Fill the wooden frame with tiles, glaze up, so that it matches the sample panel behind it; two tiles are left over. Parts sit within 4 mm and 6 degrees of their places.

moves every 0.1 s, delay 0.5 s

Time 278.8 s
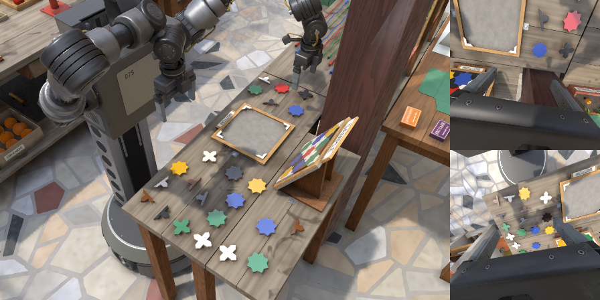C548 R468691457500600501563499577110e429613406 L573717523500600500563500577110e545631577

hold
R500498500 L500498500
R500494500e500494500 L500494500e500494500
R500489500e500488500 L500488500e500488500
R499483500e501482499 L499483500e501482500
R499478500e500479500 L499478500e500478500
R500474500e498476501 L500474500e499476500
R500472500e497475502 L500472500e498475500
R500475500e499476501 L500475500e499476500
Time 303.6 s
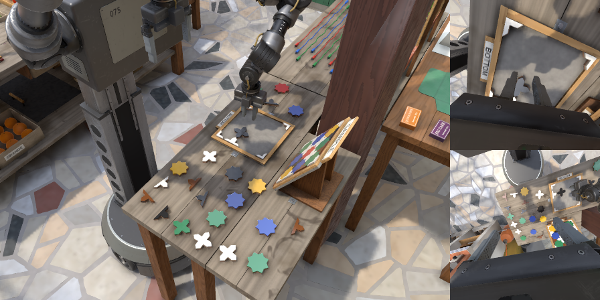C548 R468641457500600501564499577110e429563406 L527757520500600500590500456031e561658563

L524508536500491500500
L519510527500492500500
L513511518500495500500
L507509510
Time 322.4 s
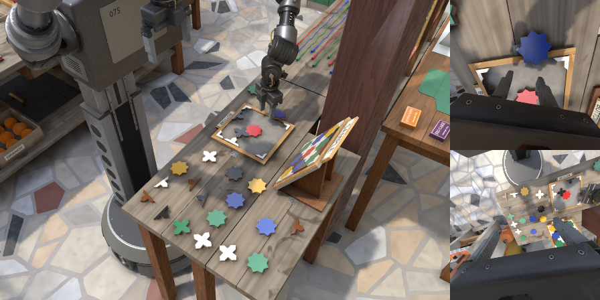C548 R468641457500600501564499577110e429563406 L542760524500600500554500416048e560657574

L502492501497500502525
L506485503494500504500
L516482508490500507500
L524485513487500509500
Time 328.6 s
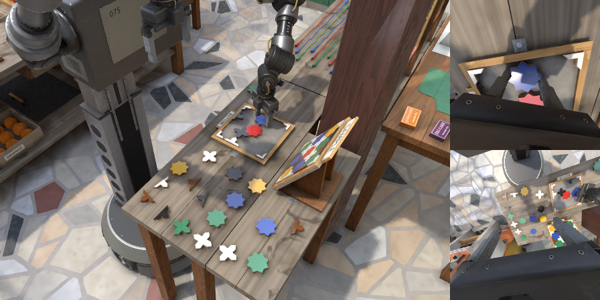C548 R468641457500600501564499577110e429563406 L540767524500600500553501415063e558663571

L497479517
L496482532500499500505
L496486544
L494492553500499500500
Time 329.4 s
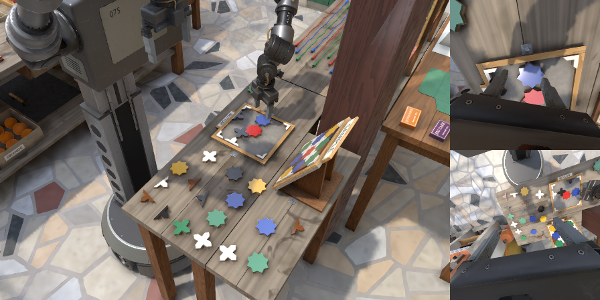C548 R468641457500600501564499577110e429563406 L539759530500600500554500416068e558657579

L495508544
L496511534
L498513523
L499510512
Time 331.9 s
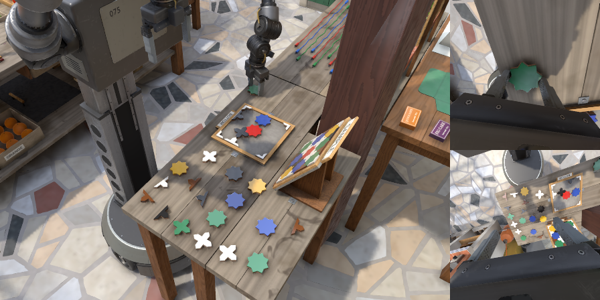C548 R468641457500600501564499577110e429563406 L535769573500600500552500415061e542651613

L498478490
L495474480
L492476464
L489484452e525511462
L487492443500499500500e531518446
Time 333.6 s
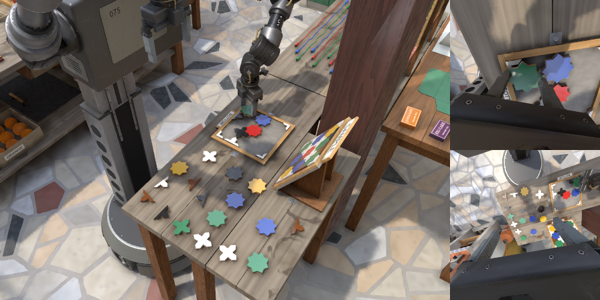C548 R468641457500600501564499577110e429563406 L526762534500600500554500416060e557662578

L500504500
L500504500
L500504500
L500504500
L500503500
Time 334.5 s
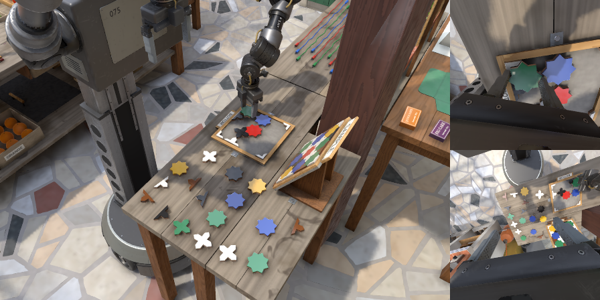C548 R468641457500600501564499577110e429563406 L526764534500600500554500416060e557663578

hold
hold
L500500500500500501510
L500500500500500501507
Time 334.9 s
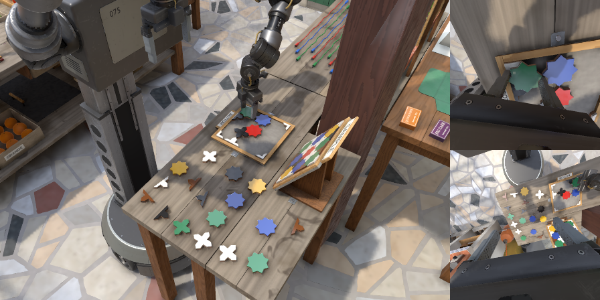C548 R468641457500600501564499577110e429563406 L526765534500600500554500416060e556664578

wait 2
L500496500
L500488500
L500479500
L502473501
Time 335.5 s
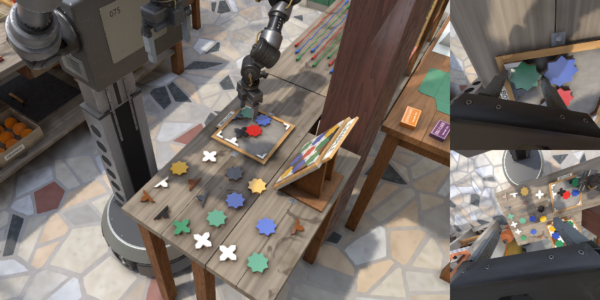C548 R468641457500600501564499577110e429563406 L526766534499600500554500416068e556664578

L506468502500500500513
L511462505e504471509
L515463507
L517469509
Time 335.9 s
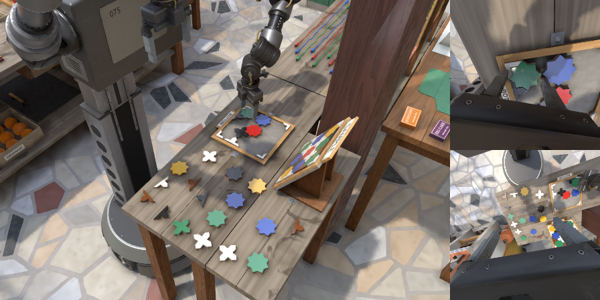C548 R468641457500600501564499577110e429563406 L526764534499600500554500416067e557663578

L518479509
L516488508
L511494505
hold
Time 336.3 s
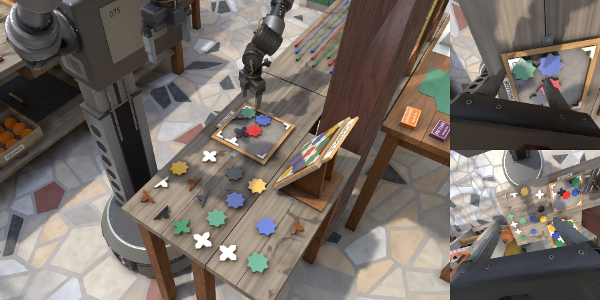C548 R468641457500600501564499577110e429563406 L528751535500600499554500416080e558654581

hold
hold
L500499500
R500495500e500495500 L500495500e500494499
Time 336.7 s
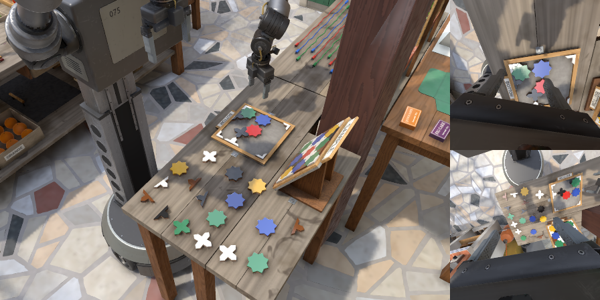C548 R468641457500600501564499577110e429563406 L535741538499600500554500416080e557646589

R500486500e500486500 L500487500e500486499
R500478500e500479500 L500479500e500479499
R499475500e499477500 L499475500e500477500
R499477500e499478500 L499476500e500478500
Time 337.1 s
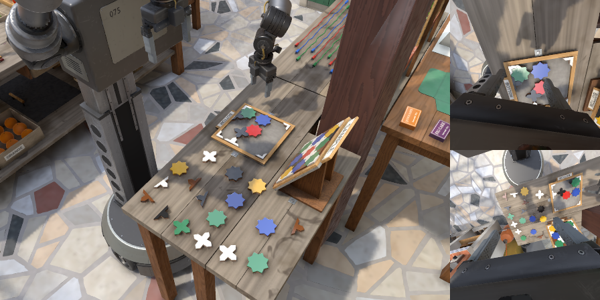C548 R468641457500600501564499577110e429563406 L536740538499600500554500416080e557645590

R499482500e501480500 L500482500e500481499
R500490500e502488499 L500490500
hold
hold
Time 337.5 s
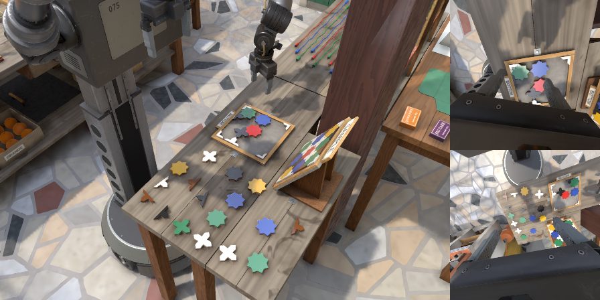C548 R468636457500600501564500577110e429558407 L537735539499600500554500416080e557640590

hold
L500499500
hold
B500500502
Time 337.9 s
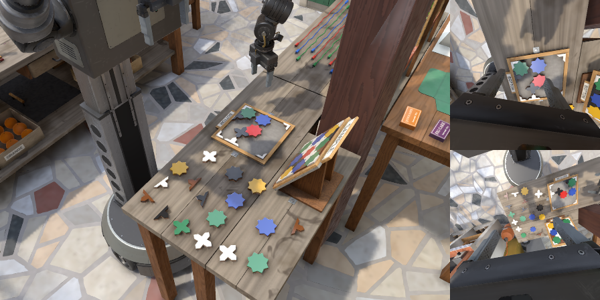C548 R468628457500600501564499577110e429551406 L536728539500600500554500416080e557633590

B499500508
B498500518
B497500529
L500500502500499500500 B495500540
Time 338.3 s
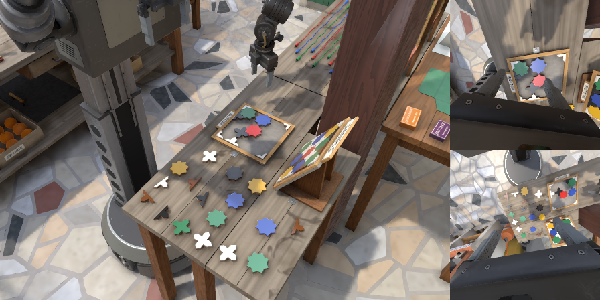C548 R468628457500600501564499577110e429551406 L537728539499600500554500416080e557633590

B494500549
R500499502 L499500502 B493500558
B492500565
R500500501 L499500501 B492499571
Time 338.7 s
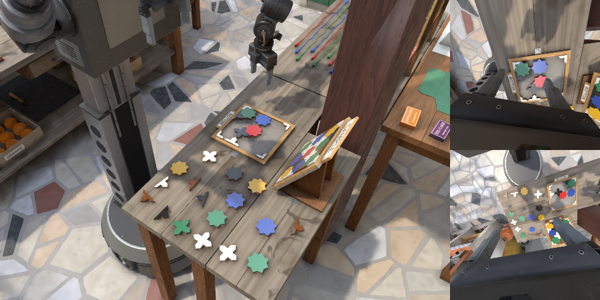C548 R469628458500600501562499579110e431551407 L536728541499600500556500417080e555633593

B491499577
B491499580
B490499581
B490499580
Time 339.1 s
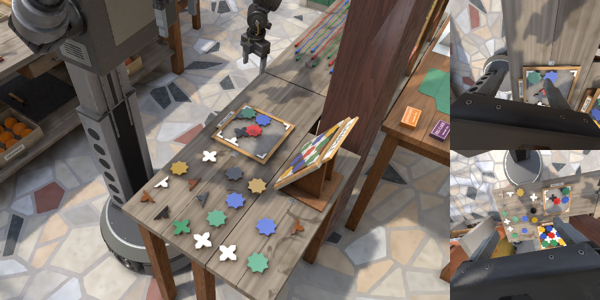C548 R475628468500600501550499587110e444551412 L529728560499600500568500426080e541633613

B490499579
B491499576
B492499572
B493499566
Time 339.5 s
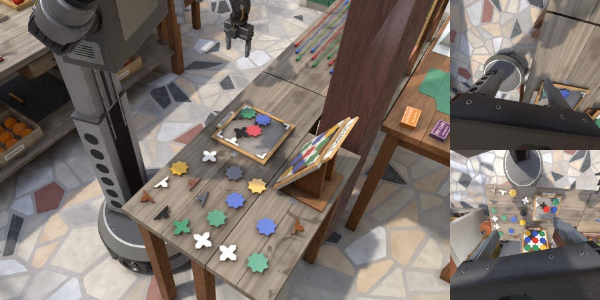C548 R481628485500600501530499595110e464551423 L513728586499600500582500443080e513633641

B493499560
B494499552
B495500543
B496500533
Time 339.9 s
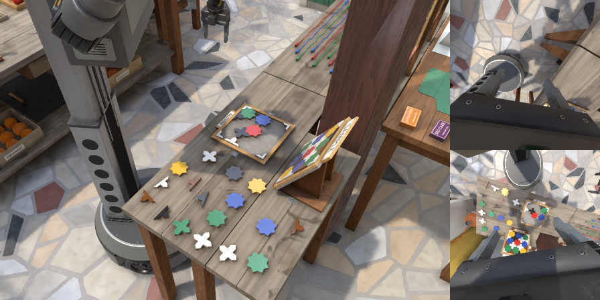C548 R482628504500600500506500600110e481551440 L490728610500600499593500464080e477633663

R501500498 L501499499 B497500523
B498500512
R501500498 L502500498
hold
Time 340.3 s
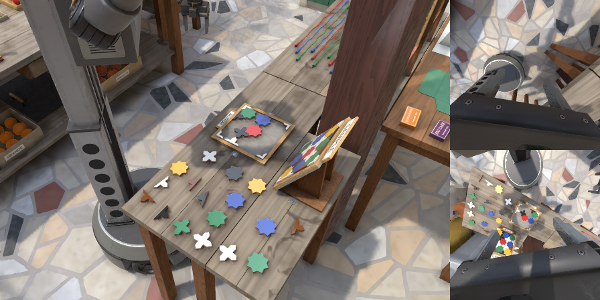C548 R481628518500600500488500599110e491551454 L470728624500600499598500481080e447633674

hold
hold
hold
R501500500500501500460
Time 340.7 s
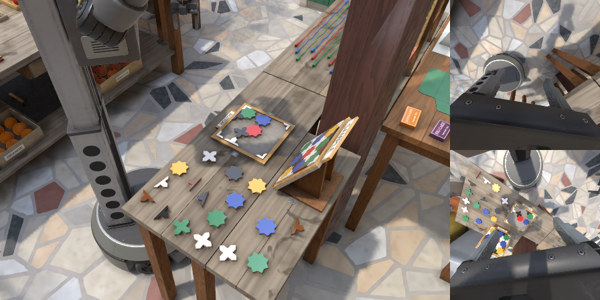C548 R480628523500600500481500598110e494551461 L461728628500600499599500489080e434633676

R509502495500504500460
R520505489500507500460e500500487
R532508482500512500460e500501479
R541510477500517500470e505506476
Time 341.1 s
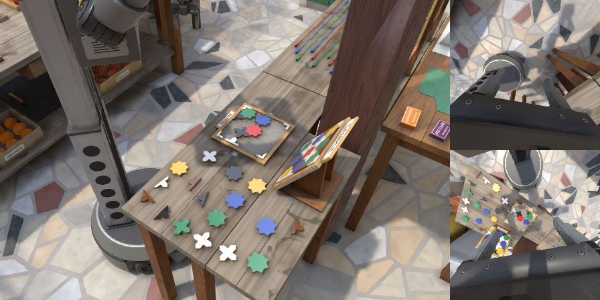C548 R480628523500600500481499598110e494551461 L461728627500600500599500489080e435633676

R545513473500520500500e510511474
R547516471500520500500e506508475
R546519469500520499500e505509475
R543521467500520499500e508514475
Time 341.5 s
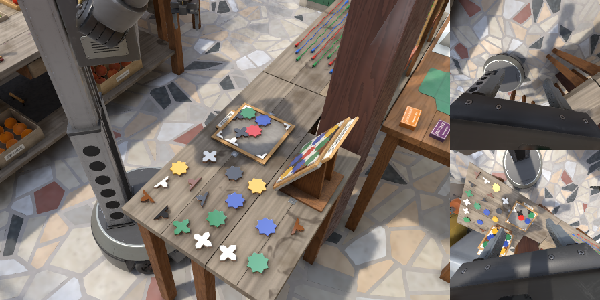C548 R483629521500600500486500599076e495551458 L461728628500600499599500488080e435633676

R539524466500520499500
R536527464500520499500
R529531462499520500500
R522535461499520500500
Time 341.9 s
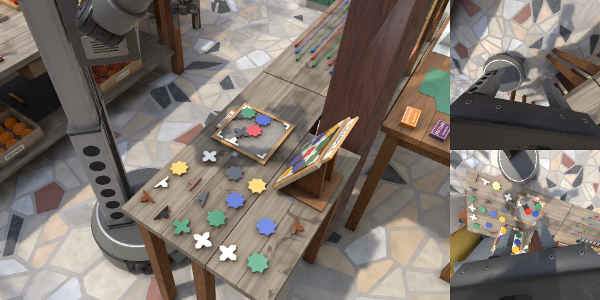C548 R501634511499600501512500599046e497554448 L461728627500600500599500488080e435633676

R513540461500520499500
R504542462500519499500
R494544464500519499500e503527470
R487544467500520499500
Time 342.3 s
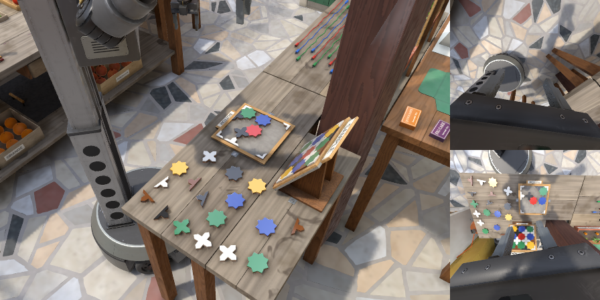C548 R517644497499600501539499592046e501562437 L461728628500600499599500489080e435633676

R481545471500520500500
R477545473500520500500
R474544476500519500500
R471544478500519500500
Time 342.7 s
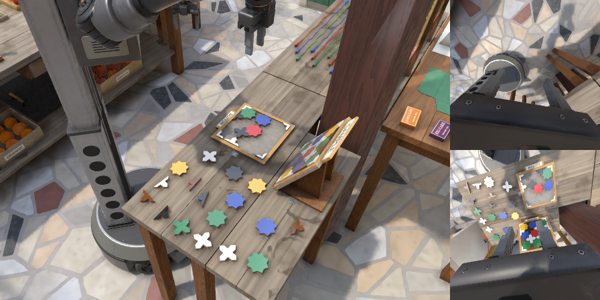C548 R523660481499600501563500577046e505573425 L461728628500600499599500488080e435633676

R469544480500519500500
R468544482500520500500
R468544483500520500500
R468545484500520500500
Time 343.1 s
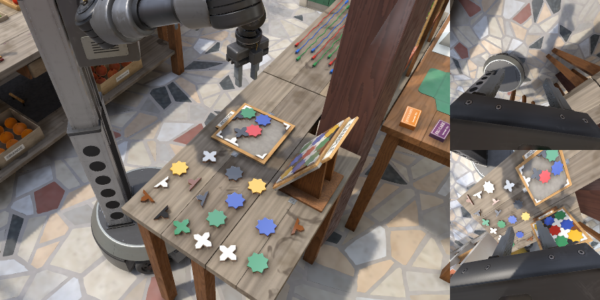C548 R516678469500600501582500557046e506585414 L461728627500600499599500489080e435633676

R468546486500519500500
R468546488500519500500e501550493
R469547489500519500500e496553492
R470548489500520500500e491553490
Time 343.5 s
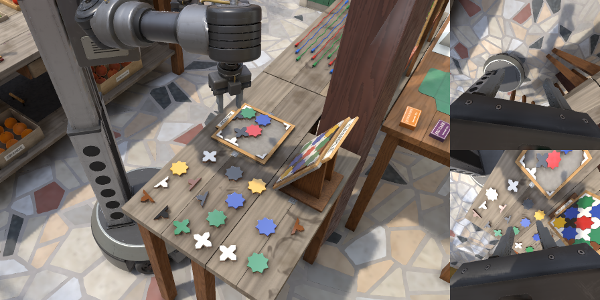C548 R504697461500600501595500532046e507599407 L461728627500600499599500488080e435633676

R473550490500520499500e484556488
R475550492500519499500e479555486
R478551493500519500500e476548487
R481552495501520500500e476540489
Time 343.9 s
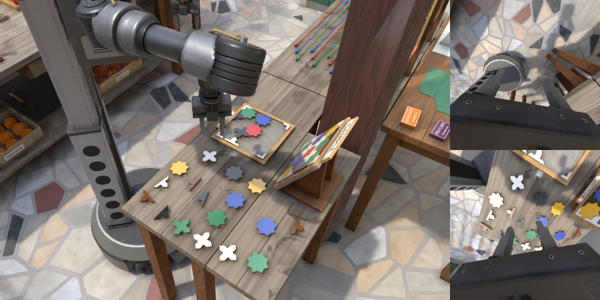C548 R491716455500600500600500504046e508617404 L461728627500600499599500488080e435633676

R486550496501520500500
R491543497500518500500
R496533499500514499500
R498524501501509499500
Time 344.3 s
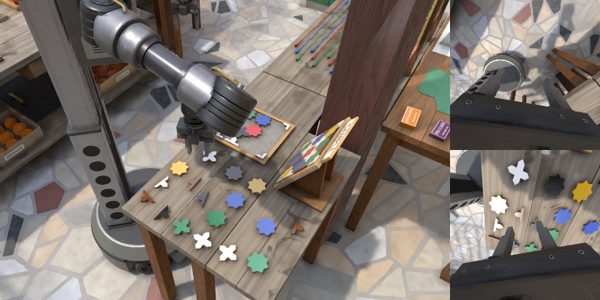C548 R480736451500600500597500476046e502640400 L461728627500600499599500488080e435633676

R500513501
hold
hold
hold
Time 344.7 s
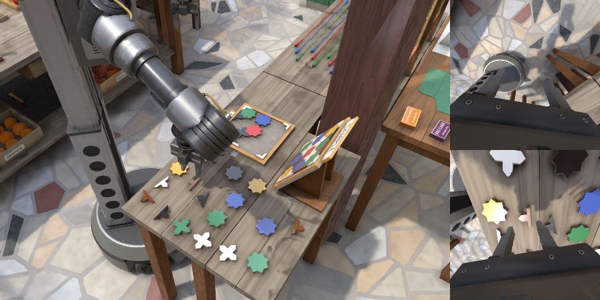C548 R473756449500600499587500450046e494655397 L461728627500600500599500488080e435633676

hold
R500506501500501500500
R501513501
R501514501500501501500
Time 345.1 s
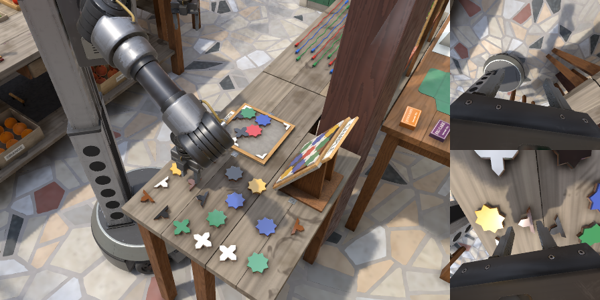C548 R473763449500600500583500444046e491659397 L461728627500600499599500488080e435633676

R500511500
R499507500
R500504500
R500502500
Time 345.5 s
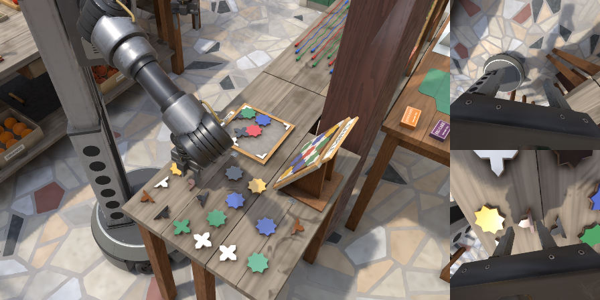C548 R473764449500600500582500443046e491659397 L461728628500600499599500488080e435633676

hold
hold
R500500500500500500475
hold
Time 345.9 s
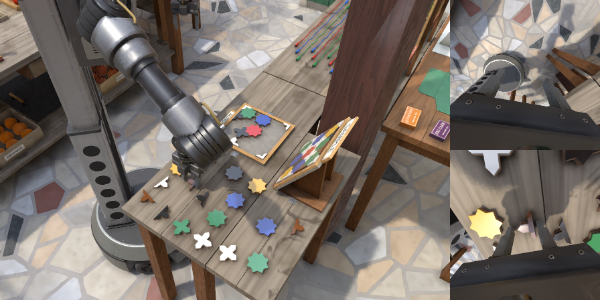C548 R473769449499600500582500442046e491662398 L461728627500600500599500488080e435633676

hold
hold
hold
hold
R500498500
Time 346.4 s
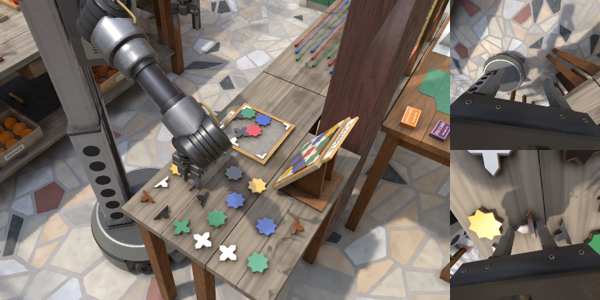C548 R473769449500600500582500442046e491662398 L461728627500600500599500488080e435633676

R500493500
R502487501
R509481505
R518478510e517486510
R530481517e525485519
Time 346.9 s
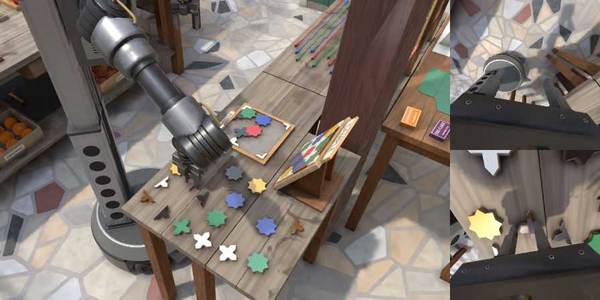C548 R473769449500600500582500442033e491662398 L461728627500600500599500488080e435633676

R540485523e528487525
R546489526e527489528
R547492527e525491529
R545495526e522492529
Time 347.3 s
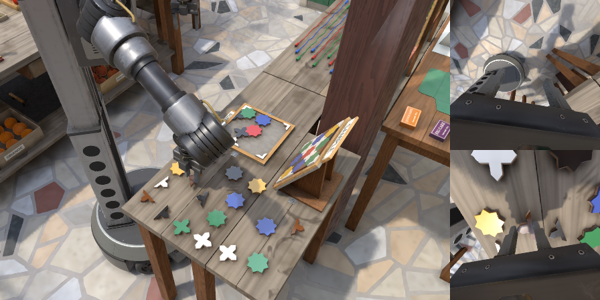C548 R475763450500600500582500442033e492660398 L461728627500600500599500488080e435633676

R546496527
R547498527500500499500
R547499527
R546501526
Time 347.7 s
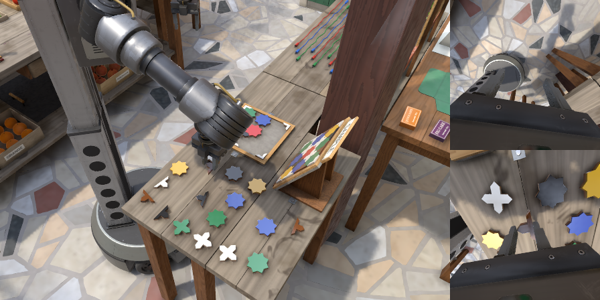C548 R492757460499600500582501443033e502654407 L461728628500600500599500488080e435633676

R546501527
R545504527500501500500
R545505526
R540507523
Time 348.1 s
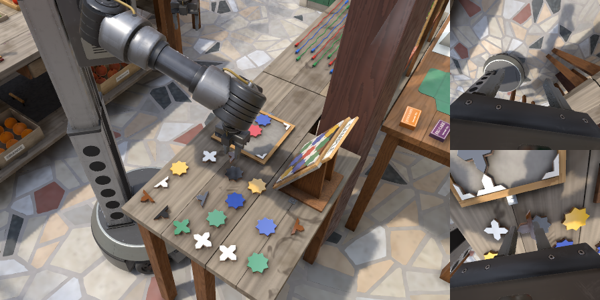C548 R511756470500600500582500442033e511652418 L461728627500600500599500489080e435633676

R534508520
R524510514
R514510508
R506507503
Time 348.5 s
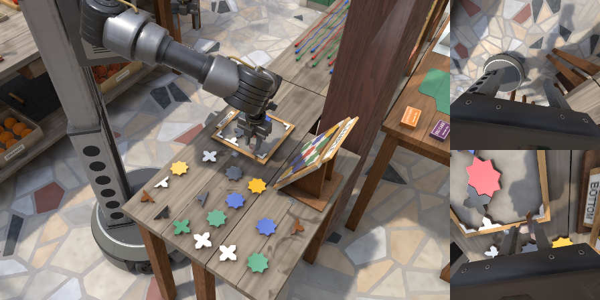C548 R529757481499600500581501442033e516651432 L461728627500600500599500488080e435633676

hold
R500500500
hold
hold
